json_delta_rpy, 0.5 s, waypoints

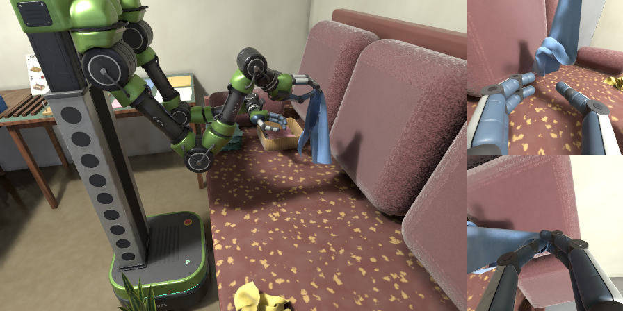R 680 -225 1128, 98 1 -18, 18 -21 96, 0, tips 0 -5 145, 12 0 145, -12 4 147. L 624 -49 915, 58 -81 -11, -81 -59 0, 32, tips 0 25 145, 12 -24 147, -12 -24 147. Base. Camera 322 -1043 1454, 9 83 -55, 99 -14 -5

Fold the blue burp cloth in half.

{"right": {"position": {"x": 0.1, "y": -0.5, "z": 0.1}, "rotation": {"roll": 0.0, "pitch": -0.2, "yaw": -0.1}, "thumb": {"thumb_x": 0.0, "thumb_y": 25.6, "thumb_z": -16.4}, "index": {"index_x": 0.0, "index_y": -17.0, "index_z": -10.4}, "middle": {"middle_x": 0.0, "middle_y": -22.1, "middle_z": -12.2}}, "left": {"position": {"x": -0.3, "y": -0.9, "z": -0.2}, "rotation": {"roll": 0.1, "pitch": 0.0, "yaw": 0.0}, "thumb": {"thumb_x": 0.0, "thumb_y": 0.6, "thumb_z": 0.0}, "index": {"index_x": 0.0, "index_y": -0.4, "index_z": 0.2}, "middle": {"middle_x": 0.0, "middle_y": 0.1, "middle_z": 0.1}}, "base": {"forward": 0.1, "left": 0.0, "turn_left": 0.0}}
